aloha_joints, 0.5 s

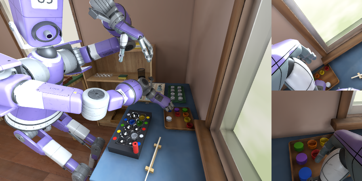R joints 102 -12 -91 59 24 -69 124, 619 207 47, 25 44 -86, 87 -49 0, 22, tips 15 21 125, 15 72 125, 7 44 74, -10 40 66. L joints 132 26 -58 111 72 -115 74, 483 46 380, 0 0 -100, -100 0 0, 96, tips 15 12 123, 21 -106 124, 4 -106 125, -13 -107 122. Torso joints 338. Base. Camera 620 -419 492, -26 85 -46, 96 25 -8
[2.301, 0.457, -1.014, 1.939, 1.251, -2.006, 1.288, 1.00, 0.015, 0.012, 0.123, 0.021, -0.106, 0.124, 0.004, -0.106, 0.125, -0.013, -0.107, 0.122, 1.772, -0.202, -1.581, 1.038, 0.424, -1.208, 2.160, 0.22, 0.015, 0.021, 0.125, 0.015, 0.072, 0.125, 0.007, 0.044, 0.074, -0.010, 0.040, 0.066, 0.338, 0.000, 0.000, 0.000]

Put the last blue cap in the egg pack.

[2.301, 0.457, -1.014, 1.939, 1.251, -2.006, 1.288, 1.00, 0.015, 0.012, 0.123, 0.021, -0.106, 0.124, 0.004, -0.106, 0.125, -0.013, -0.107, 0.122, 1.756, -0.282, -1.580, 0.884, 0.419, -1.139, 2.131, 0.23, 0.015, 0.022, 0.124, 0.015, 0.072, 0.126, 0.007, 0.043, 0.074, -0.010, 0.040, 0.066, 0.338, 0.000, 0.000, 0.000]
